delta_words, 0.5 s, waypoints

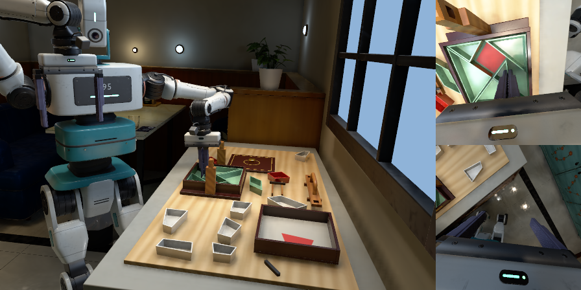R -373 196 886, 0 100 0, -78 0 -62, 128. L -33 474 1232, 8 100 -1, -98 8 16, 2. Base. Camera 519, 1 27 96, 100 -4 0

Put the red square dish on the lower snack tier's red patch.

R right 0 L up 7 tipaway 0 open 11 B500500500
